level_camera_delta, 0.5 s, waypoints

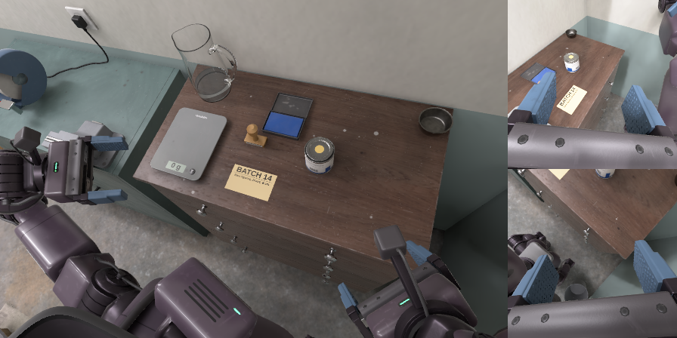R 90 456 47, -17 80 58, 86 -17 48, 94. L -317 432 230, 96 27 12, 8 15 -99, 82. Camera 1713, -16 89 43, 98 18 0

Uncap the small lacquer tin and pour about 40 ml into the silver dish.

R495495589494491491500 L561503515499536497500
